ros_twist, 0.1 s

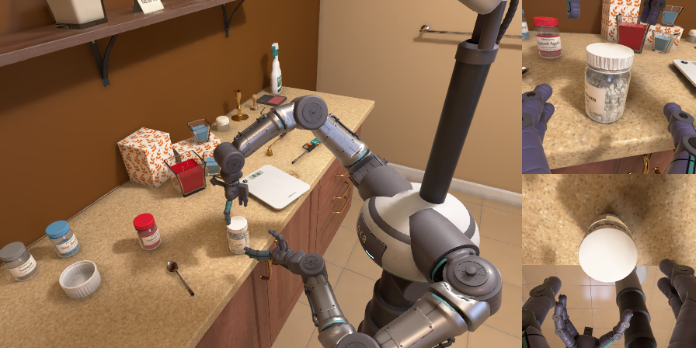R 383 -216 136, 0 0 -100, -64 -77 0, 69, tips 0 -41 96, 8 40 97, -8 40 97. L 337 -144 81, 54 -84 -12, -84 -54 0, 79, tips 0 46 96, 8 -45 97, -8 -45 97. Camera 450 462 731, -17 -80 -57, -97 24 -5

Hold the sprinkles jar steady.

right_twist: {linear: {x: 0.000, y: 0.000, z: 0.000}, angular: {x: 0.00, y: 0.00, z: 0.00}}
right_gripper: {position: 0.070}
right_thumb: {thumb_x: 0.000, thumb_y: 0.000, thumb_z: 0.000}
right_index: {index_x: 0.000, index_y: 0.000, index_z: 0.000}
right_middle: {middle_x: 0.000, middle_y: 0.000, middle_z: 0.000}
left_twist: {linear: {x: 0.018, y: -0.033, z: -0.029}, angular: {x: -0.03, y: -0.03, z: 0.01}}
left_gripper: {position: 0.079}
left_thumb: {thumb_x: 0.000, thumb_y: 0.000, thumb_z: 0.000}
left_index: {index_x: 0.000, index_y: 0.000, index_z: 0.000}
left_middle: {middle_x: 0.000, middle_y: 0.000, middle_z: 0.000}
